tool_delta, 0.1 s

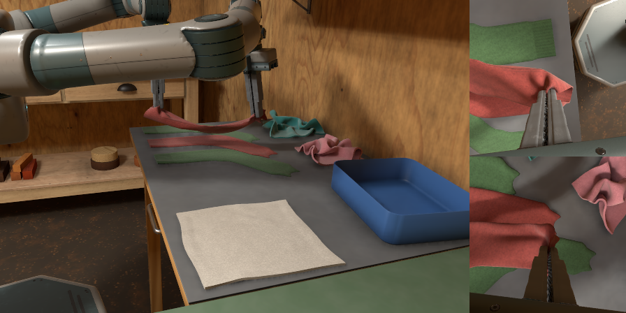R 68 269 1059, 16 99 6, 82 -10 -56, 3. L -208 269 1118, 0 100 0, -95 0 -33, 2. Base. Camera 1203, 1 35 94, 100 -3 0

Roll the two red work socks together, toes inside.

R500500500500500500497 L500500500500500500498 B500500500
